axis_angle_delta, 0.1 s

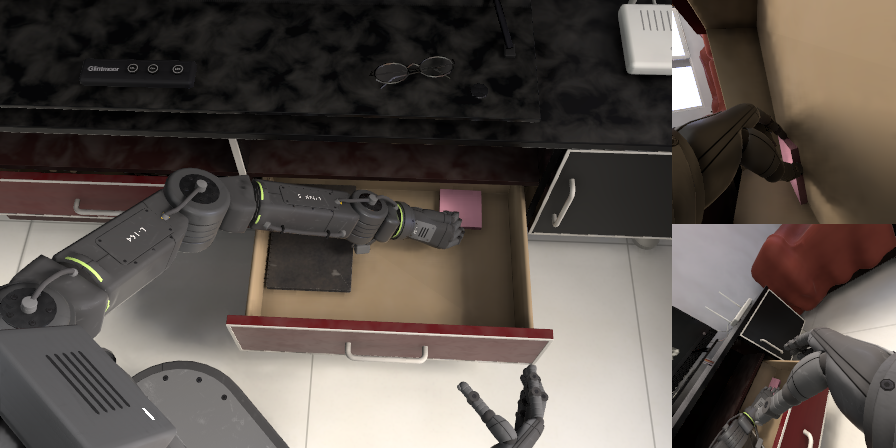R 476 -154 357, 42 90 -7, 87 -42 -24, 81, tips 13 -10 103, 18 89 104, 3 90 105, -11 90 102, -24 88 86. L 692 117 126, 76 16 -63, -21 98 0, 25, tips 13 -14 105, 13 -65 105, 5 -37 62, -8 -34 56, -18 -33 50. Camera 186 -212 1287, 27 36 -89, 75 -66 -4

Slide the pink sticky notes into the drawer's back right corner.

right position: 0.0 0.0 0.0
left position: 2.4 -1.9 0.0; rotation: 0.06 -0.53 0.84 1.8; thumb: 0.0 0.0 0.0; index: 0.0 0.0 0.0; middle: 0.0 0.0 0.0; ring: 0.0 0.0 0.0; little: 0.0 0.0 0.0
